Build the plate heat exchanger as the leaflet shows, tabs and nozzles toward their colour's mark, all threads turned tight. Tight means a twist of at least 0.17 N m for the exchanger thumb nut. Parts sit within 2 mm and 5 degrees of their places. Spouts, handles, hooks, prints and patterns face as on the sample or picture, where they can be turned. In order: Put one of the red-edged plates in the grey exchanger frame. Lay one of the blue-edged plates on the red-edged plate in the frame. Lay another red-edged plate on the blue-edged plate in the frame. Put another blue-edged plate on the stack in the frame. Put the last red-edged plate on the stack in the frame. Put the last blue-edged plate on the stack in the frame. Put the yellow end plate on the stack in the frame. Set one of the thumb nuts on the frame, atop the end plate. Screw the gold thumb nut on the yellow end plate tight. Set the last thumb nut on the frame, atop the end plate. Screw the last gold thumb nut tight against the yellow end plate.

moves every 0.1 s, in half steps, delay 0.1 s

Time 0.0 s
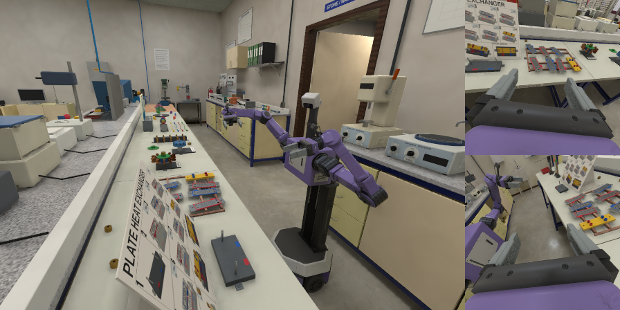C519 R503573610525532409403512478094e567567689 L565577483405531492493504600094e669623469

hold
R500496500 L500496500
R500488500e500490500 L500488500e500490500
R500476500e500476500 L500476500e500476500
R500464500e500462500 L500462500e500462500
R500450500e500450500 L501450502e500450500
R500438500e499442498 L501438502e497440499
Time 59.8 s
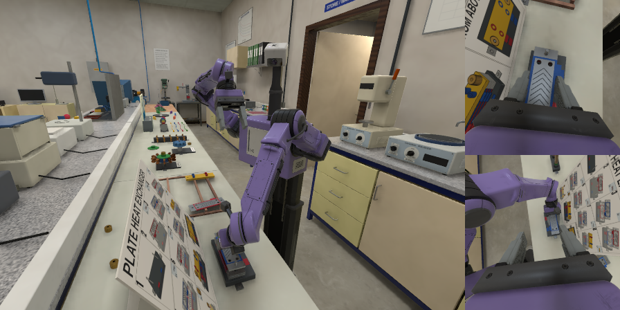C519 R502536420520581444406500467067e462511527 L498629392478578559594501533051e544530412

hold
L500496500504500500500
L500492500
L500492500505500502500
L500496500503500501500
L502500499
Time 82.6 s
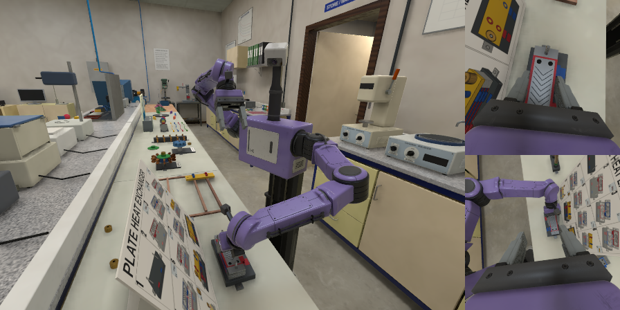C519 R502536420520581444406500467067e462511527 L498632392478578558594501534051e587568387

L500500500
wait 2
R500488500 L500500500500500500516
R500474500 L500498500
R500454500 L500480500
R500444500 L496458508500498500500
R501444502 L484436532500488500500
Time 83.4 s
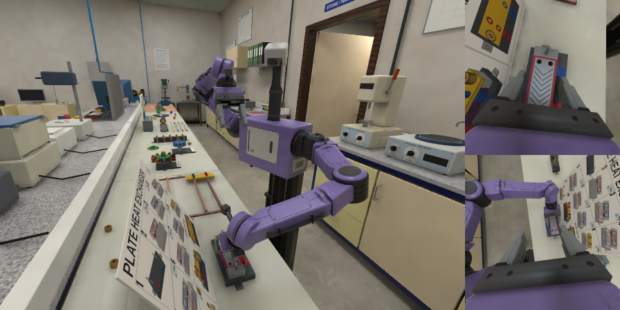C519 R502533420520581444406500467067e463510527 L498631392479578558594501534067e587568387

R501452502 L467428561503476501500
L449444593503462501500
R501482502 L436466615503452501500
L428484627503448501500
L425492632503446501500
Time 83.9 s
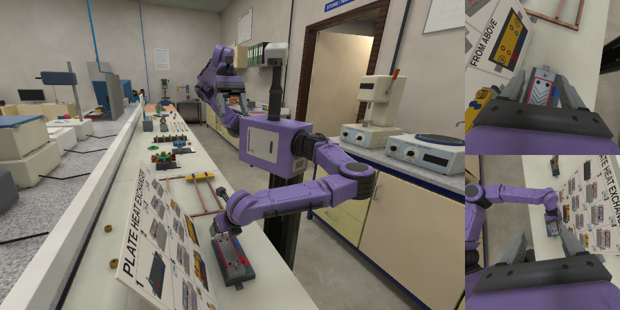C519 R502524420520581444406500467067e466508526 L491621405468578553586501551067e591565387

L423496633503444503500
L424496630503444503500
L424498622503444503500e441500503
L422498612501444504500
L419500598501444504500
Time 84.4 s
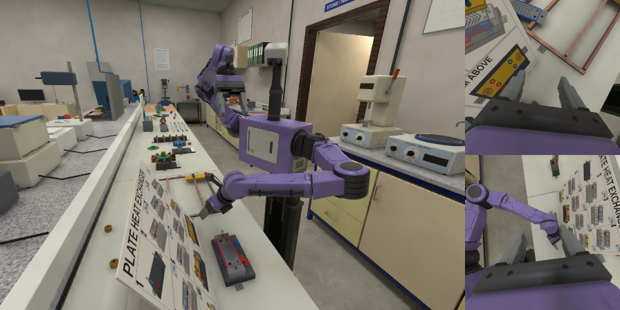C519 R502524420520581444406500467067e466508526 L476620429450578539562500578067e582565387

L419500586501444504500
L416502574501446504500
L414502562501444504500
L413504547500444504500
L410504533500444504500
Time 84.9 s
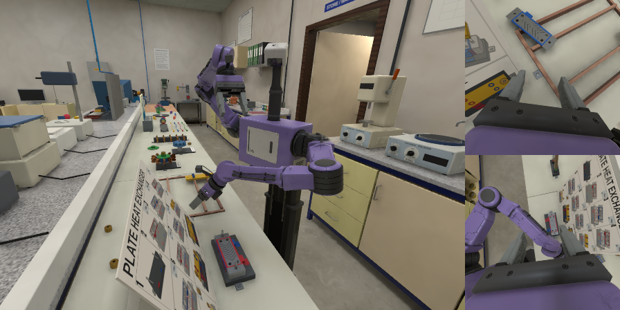C519 R502524420520581444406500467067e466508526 L461621444439577520531500595067e563564391

L409506519500444504500
L407506509500444504500
L406508499499442503500
L405508492499442503500
L406508488499442503500
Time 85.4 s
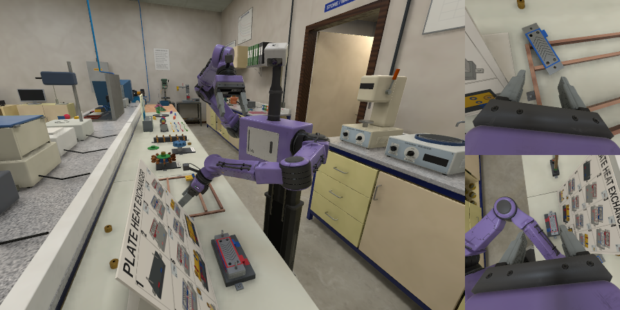C519 R502524420520581444406500467067e466508526 L444622447435576497495500600067e544565401

L408508487499444503500
L408510487499444503500
L410510486498444501500
L412512486498444501500
L419516487498448501500
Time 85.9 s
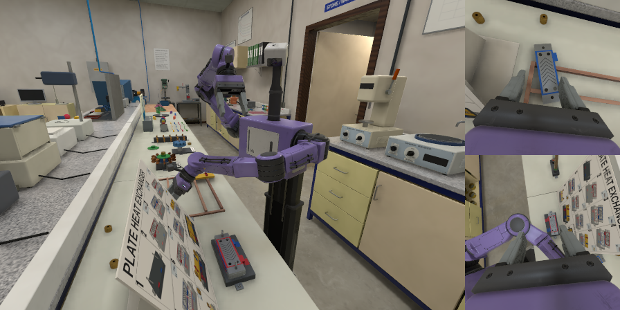C519 R502524420520581444406500467067e466508526 L426624445439575474460500592067e528567418

L439528491498460501500
L462538495498474501500
L483534495498486501500
L494522496
hold
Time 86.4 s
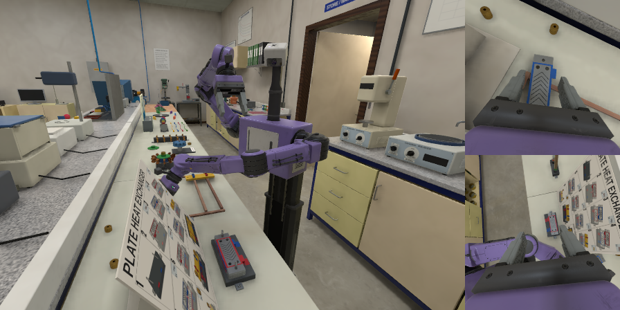C519 R502524420520581444406500467067e466508526 L417629444446575461441500581067e521571432

hold
hold
hold
L498514501
L498528501
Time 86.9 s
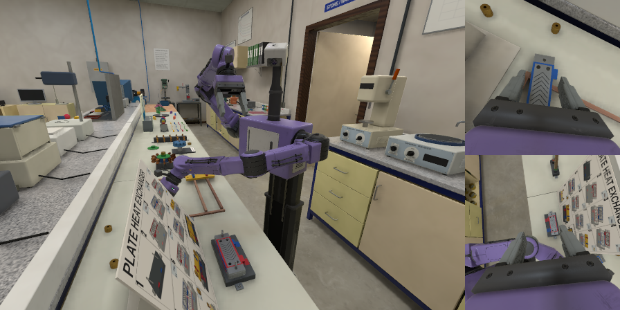C519 R502524420520581444406500467067e466508526 L417630444446575460441500580067e521571432

L499538503
L501538502500498500500
L501528502
hold
hold
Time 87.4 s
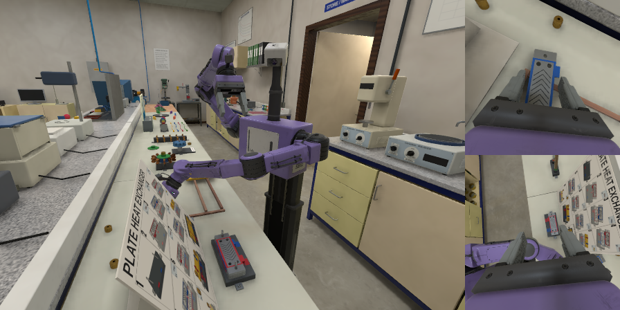C519 R502524420520581444406500467067e466508526 L416635444447575460440500580067e521574434

L500502500
hold
hold
L500502500500500500460
L500500500500500500460
L500500500500500500460
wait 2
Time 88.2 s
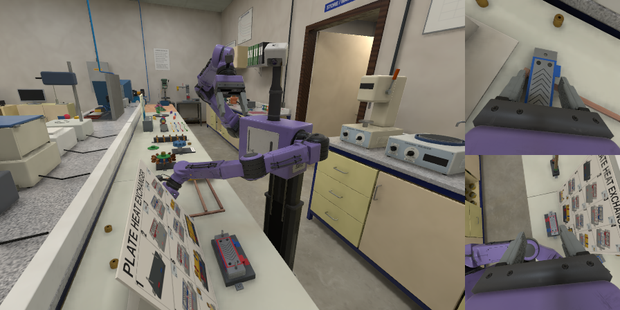C519 R502524420520581444406500467067e466508526 L416636444447574460440500580065e521575434

L500500500500500500460
L500500500500500500490
L500500500500500500490
L500498500500500500490
L500480500
L502458499500502500500
L508422499500506500500
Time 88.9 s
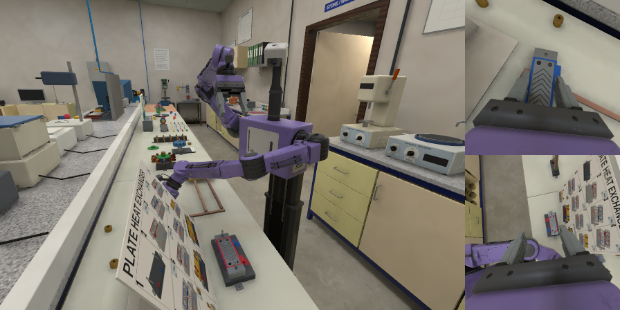C519 R502524420520581444406500467067e466508526 L416634444447574460440500580051e521574434

L519400499500514500500e521448441
L538406499500528500500
L553430500500540500500
L566460499500548500500
L572482499500552500500
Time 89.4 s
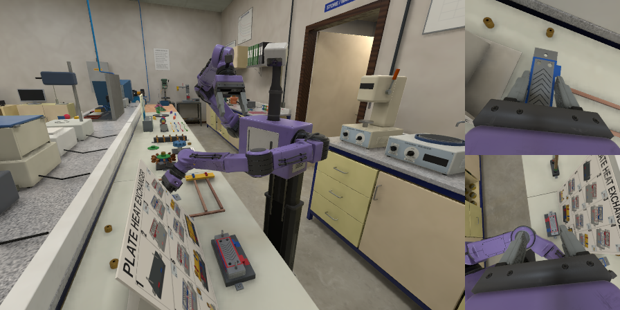C519 R502524420520581444406500467067e466508526 L423619444440574470455500589051e528565419

L575494500500552500500
L577502499500554500500
L575504502500554500500
L577504501500554500500
L577504501502554499500
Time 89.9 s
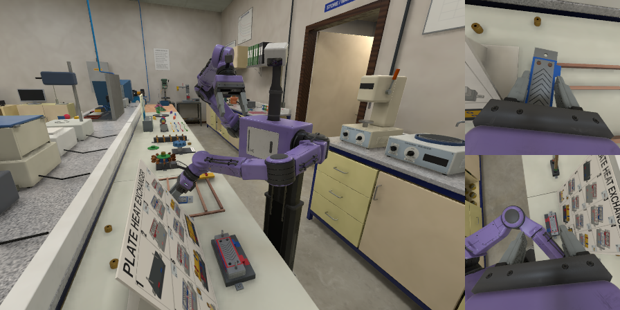C519 R502524420520581444406500467067e466508526 L437619444433574491488500599051e543566402

L579504501502554499500
L578502497501554497500
L579502490500554500500
L580502481500554500500
L581502470500556500500
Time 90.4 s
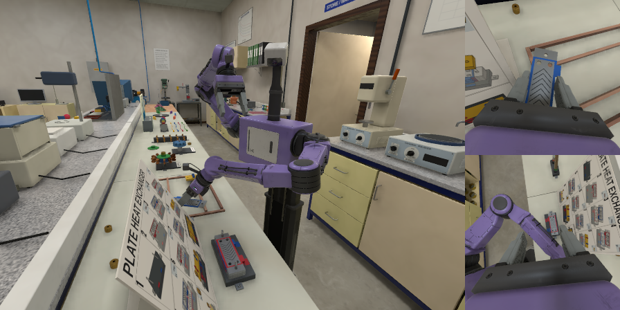C519 R502524420520581444406500467067e466508526 L452619443435574515522500597051e559566393

L583500459500556500500e597504468
L584500445500554500500
L585498435502554499500
L587498423502554499500
L588498410502554499500
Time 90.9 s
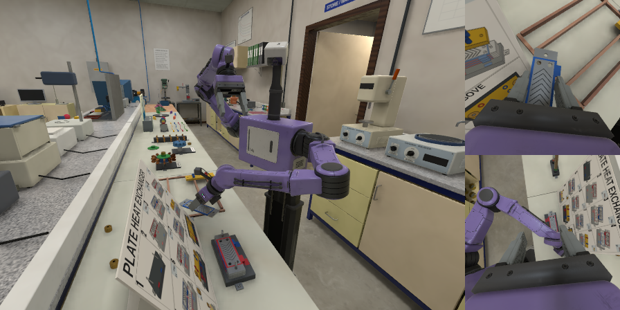C519 R502524420520581444406500467067e466507526 L468619433444575536555500584051e577566387

L588496399500554500500
L589496388500554500500
R500500500 L590494379503554501500
L590494375503554501500
L590494375502554499500
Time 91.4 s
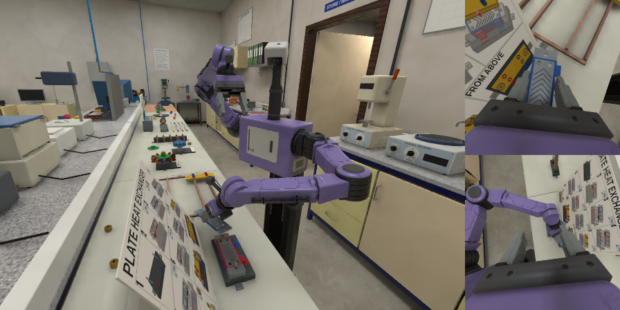C519 R502524420520581444406500467067e466507526 L482619414458575551578500563051e588566387

L584498381502550499500
L576504395502546499500
L554518422500534500500
L535532451500522500500
L517530477
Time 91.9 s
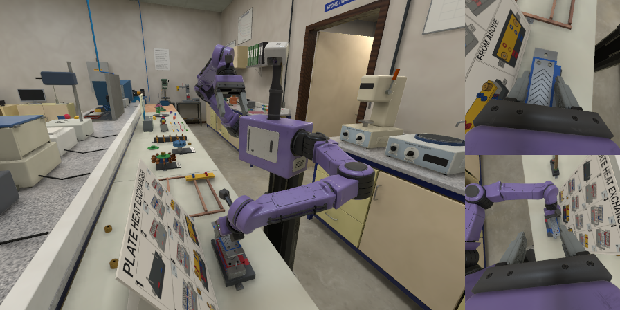C519 R502524420520581444406500467067e466507526 L497620393475574562593500536051e589565387

hold
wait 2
L502500499
hold
hold
L500502500
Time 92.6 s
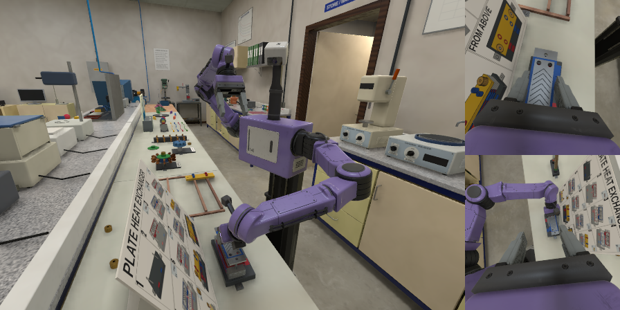C519 R502524420520581444406500467067e466507526 L498623392477575562594500535051e588565387

L500504500501502502500
L500512500
L500516500e498514501
L500522500
L498522501
L500520500
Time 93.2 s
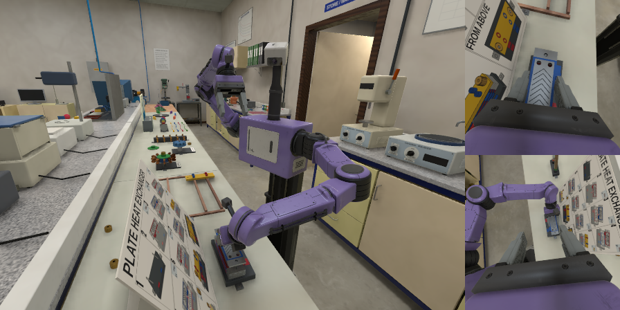C519 R502524420520581444406500467067e466508526 L498625392477574563594501534051e588567387

L500518500
L500514500
L500512500
hold
hold
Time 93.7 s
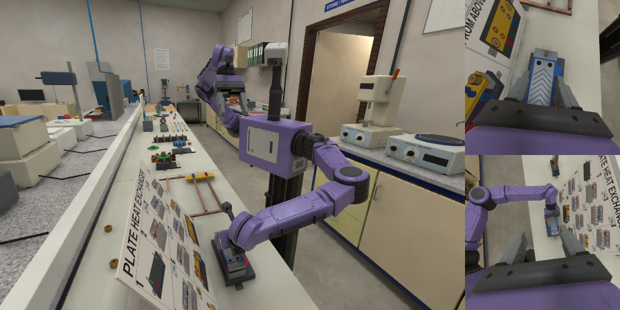C519 R502524420520581444406500467067e466508526 L498628392477574563594501534051e587568387

L500502500
hold
hold
L501506502
L501512502
hold
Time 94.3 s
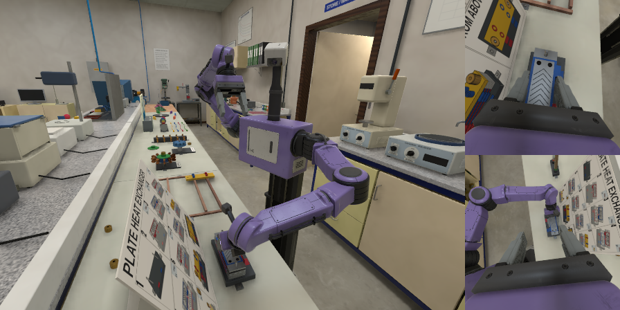C519 R502524420520581444406500467067e466508526 L498629392477574563594501534051e587569387

L500508500
hold
hold
hold
R495512517500494500500 L501500502500500500516
R489528534500488500500 L501498502
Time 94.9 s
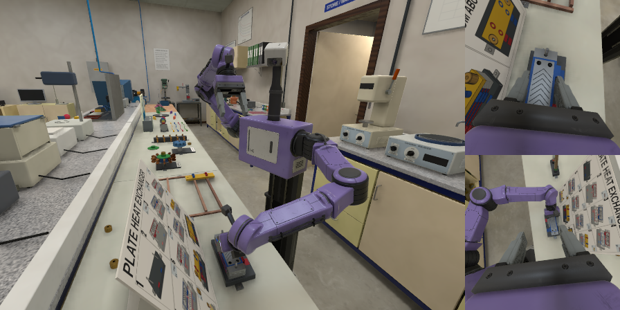C519 R502524420520581444406500467067e466508526 L498630392477574563594501534051e587569387

R478552561500478500500 L501482502
R467570585500468500500 L506462498500498500500
R460584604500462500500 L528442490500492500500
R457592614500458500500 L556436479500484500500
R459596620502456499500 L590448467500474500500
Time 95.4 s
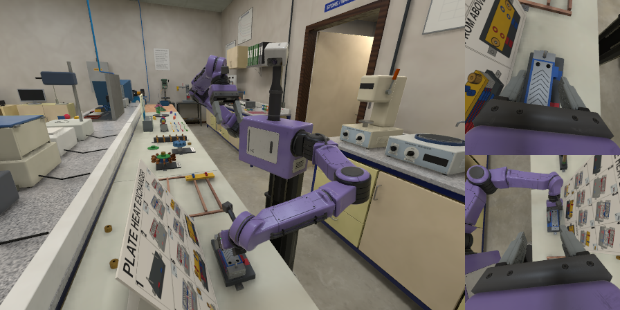C519 R497535433528580448412500452067e452516539 L500625391476574563593501536067e592567387

R462598621503454501500 L616470457500466500500
R462600621503454501500 L631486451500462500500
R459600620503454501500 L637496449500462500500
R457600620502454499500 L638498451500462500500
R456600623502454499500 L636500452502462499500
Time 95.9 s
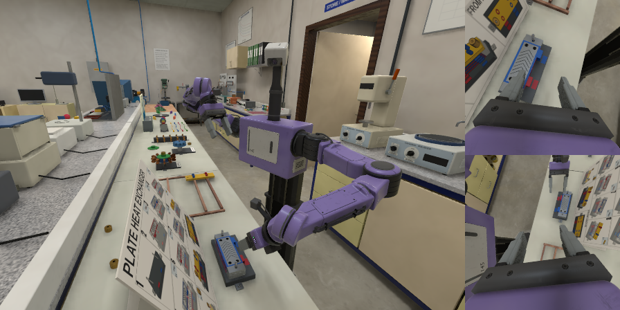C519 R489554455542581458430499429067e441532558 L522620383462574555583501555067e618564393

R456598623502454499500 L633500451502462499500
R456598623502454499500 L626500454502464499500
R456598623503454501500 L605500461500470500500
R456598623503454501500 L579500471500478500500
R454600624503454501500 L547500483500486500500
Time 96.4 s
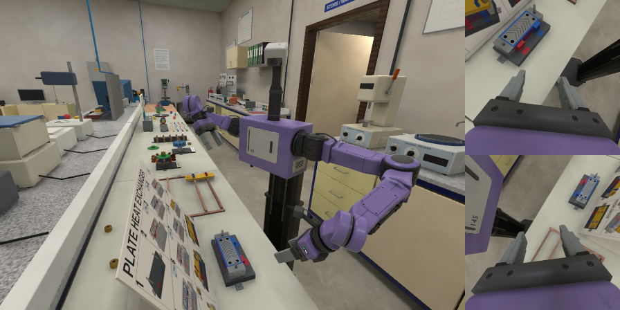C519 R481572478552581472454499411067e441545577 L546620374450574545568501573067e636563404

R451600622502454499500 L524500491
R451600622502454499500
R451598622502454499500
R454598624502454499500
R454598624503454501500
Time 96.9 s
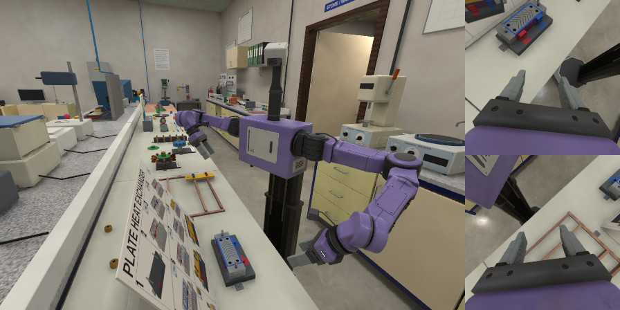C519 R472591501558581488481499402067e447556592 L550620372448574543564501576067e638563406

R452598624503454501500
R450600625503454501500
R450598623502454499500
R451596621502456499500
R459582603502462499500
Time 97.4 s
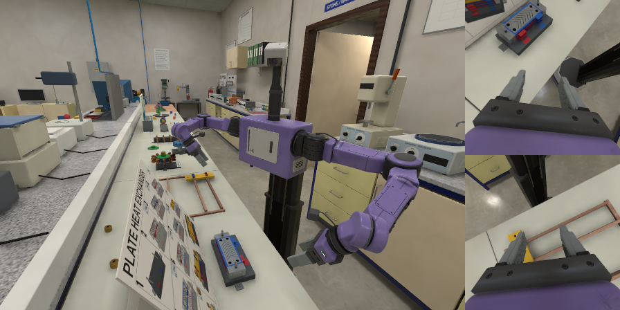C519 R463609524559581506510499401067e455563602 L550620372448574543565501576067e638563406

R467566583503470501500
R472552564503476501500
R475544554503480501500
R480544544501482502500
R485548535
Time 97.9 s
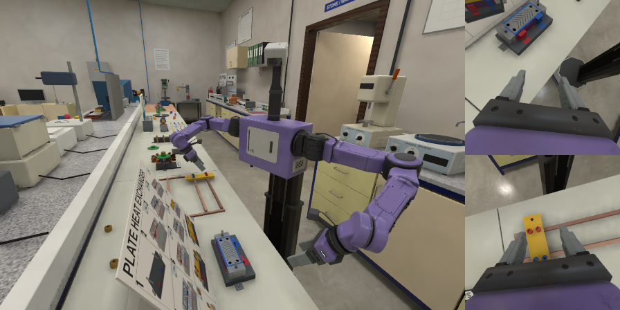C519 R457621538557581517528500404067e458565606 L550620372448574543565501576067e638563406

R491544522501492502500
hold
R498514505
R499504503500498500500
hold
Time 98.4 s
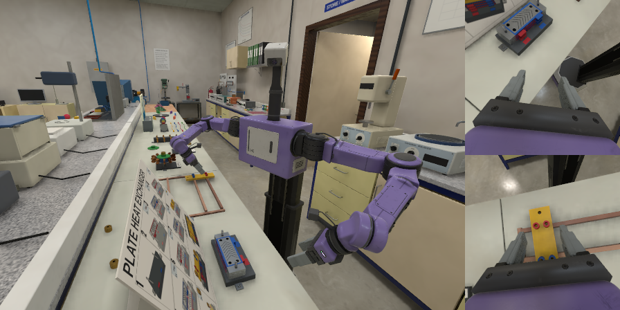C519 R456628542555581519533500406067e459566606 L550620373448574543565501576067e638563406

R500500500
hold
Re496492500
hold
hold
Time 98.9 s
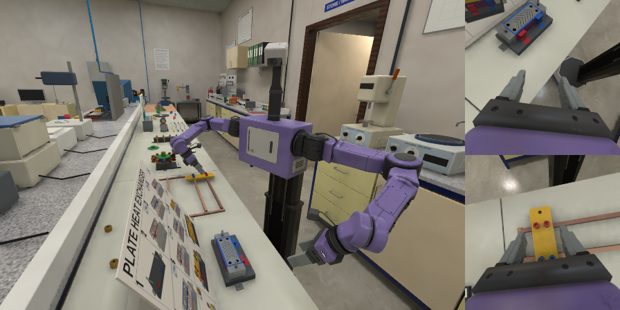C519 R456628542556581520533500406067e459565606 L550620373448574543565501576067e638563406

hold
hold
R500502500
R500516500
R500534500
R498546501
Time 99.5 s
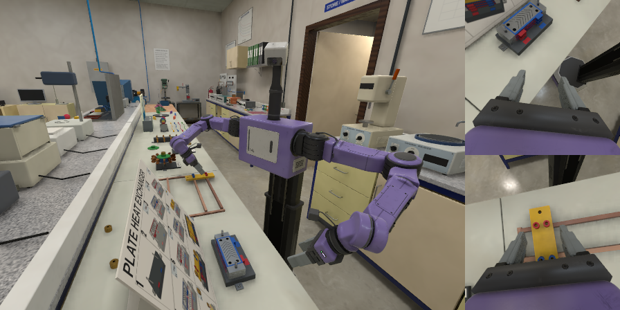C519 R456629542555581520533500406067e458565606 L550620373448574543565501576067e638563406

R498550501
R499536503
R501522502
hold
hold
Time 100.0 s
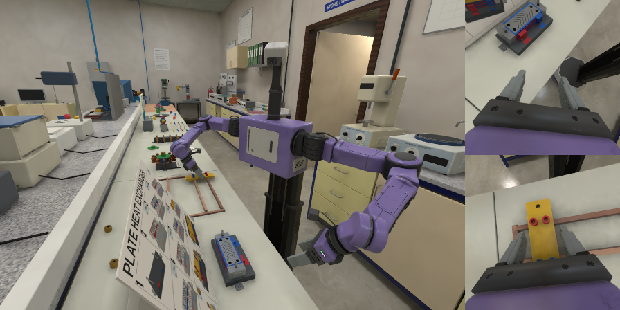C519 R455636542556581520533500406067e457565604 L550620372448574543565501576067e638563406

R500500500
hold
R498500501500500500460
R500500500500500500460
R500500500500500500460
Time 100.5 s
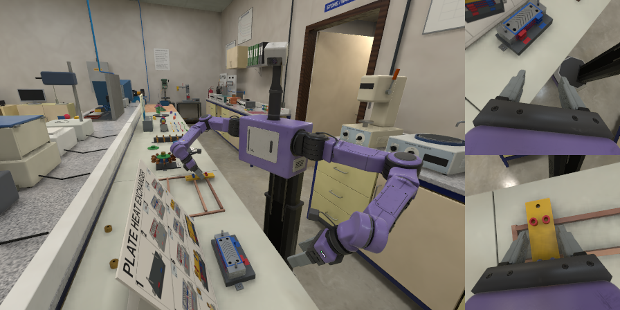C519 R455636542556581520533500406052e457565604 L550620372448574543565501576067e638563406

R500500500500500500490
R500496500500500500490
R500480500500500500490
R500456496
R506424481500506500500
R513402459500512500500
R525406423500522500500
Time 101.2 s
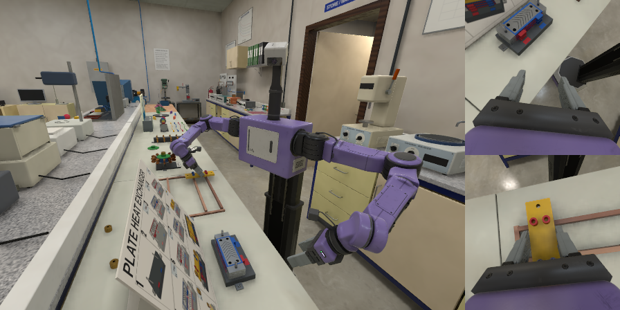C519 R456629541556581519532500405051e458564605 L550620373448574543565501576067e638563406

R536428391500530500500
R544458364499538498500
R547480350499542498500
R549492343499546498500
R550496341497546499500
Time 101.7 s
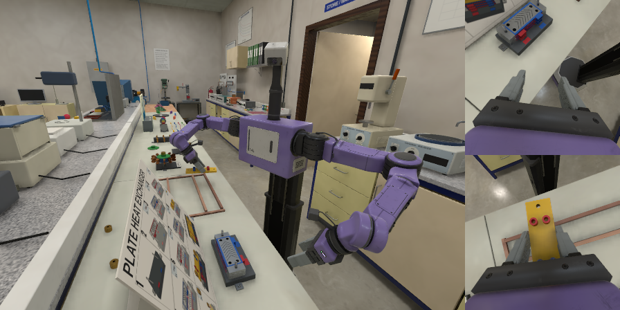C519 R461618523558581509515500401051e451562598 L550620372448574543565501576067e638563406

R549498339497548499500e444492408
R549498339497548499500
R549500339497548499500
R549500339497546499500
R549500339497546499500
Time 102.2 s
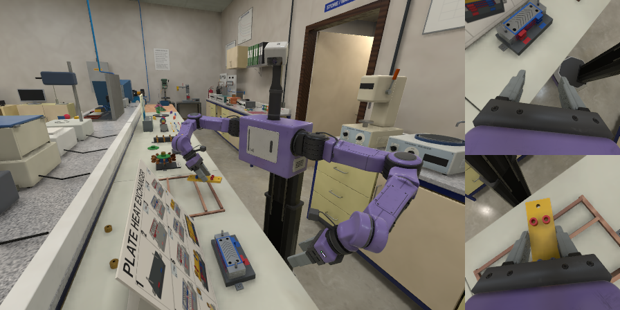C519 R471618490558581491483501401051e438559576 L550620372448574543565501576067e638562406

R549500339497546499500
R547498338497546499500 L500500500
R547498338497546499500
R545498338498546501500
R545500340498548501500
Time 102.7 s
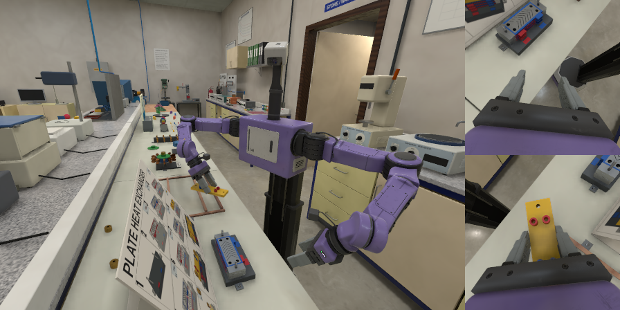C519 R480618460553581475456501410051e434559552 L550620372448574543565501576067e638562406

R545500340498548501500
R545500340497546499500
R545498340496546500500
R545498340496546501500
R544498341498546501500
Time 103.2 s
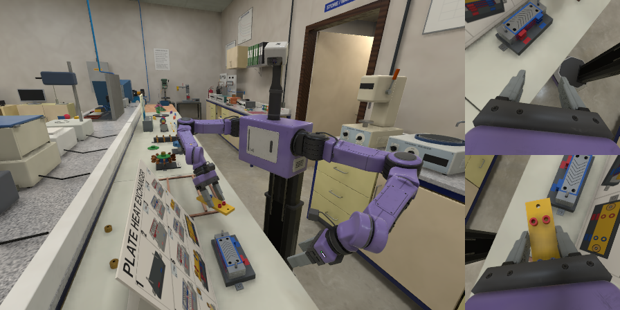C519 R488618430543581460431501427051e438559527 L550620372448574543565501576067e638562406

R544498341498546501500
R544500343498546501500
R543500345496546501500
R540504355496544501500
R535508370496538501500
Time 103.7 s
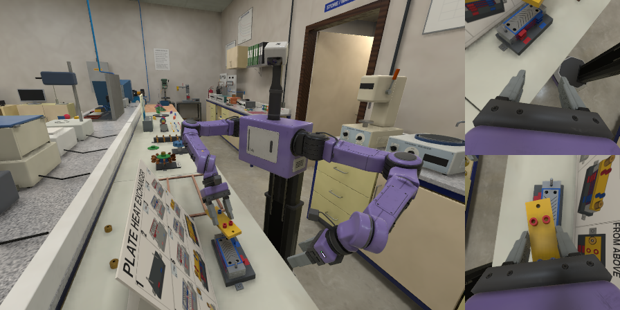C519 R496618403531581451415501448051e449558508 L550620372448574543565501576067e638562406

R526520403498528501500
R516532439498518501500
R506530470
hold
hold
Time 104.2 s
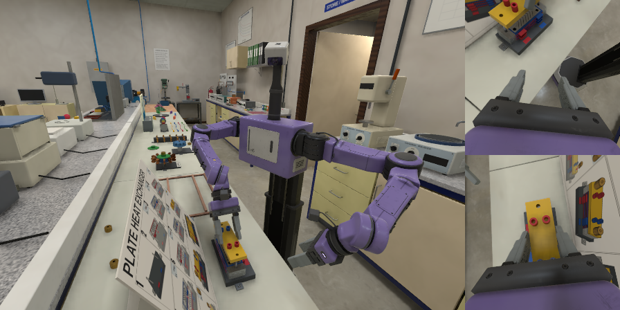C519 R501621385521581445407500464051e463561494 L550620372448574543565501576067e638562406

hold
hold
R500502500500502500500
R500504500499504498500
R500510500
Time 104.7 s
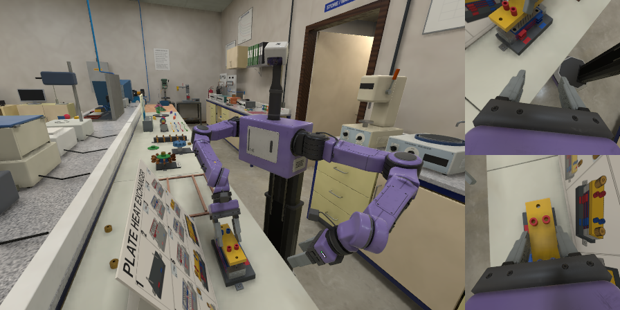C519 R501623385520581445406500465051e464561493 L550620372448574543565501576067e638562406

R500516500
R500520500
R500522500
R500520500
R500518500
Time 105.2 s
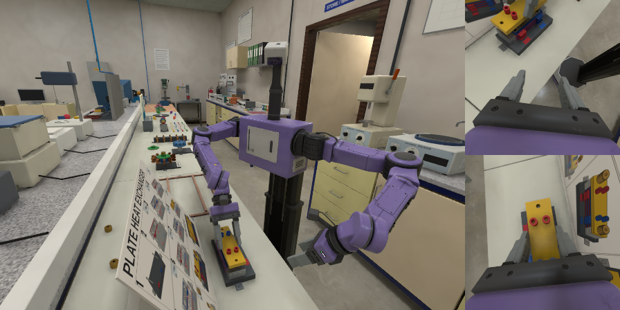C519 R501626385520581444406500466051e464563493 L550620372448574543565501576067e638562406

R500516500
R500512500
R500510500
R500512500
hold
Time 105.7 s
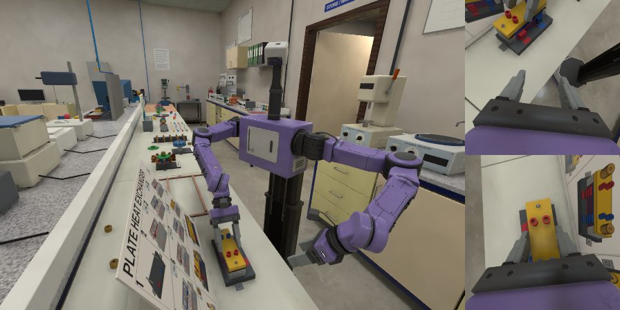C519 R501628385520581444406500466051e464564493 L550620373448574543565501576067e638562406

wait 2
R500504500
R501498502500502500500
R501504502
R500510500
R498510501
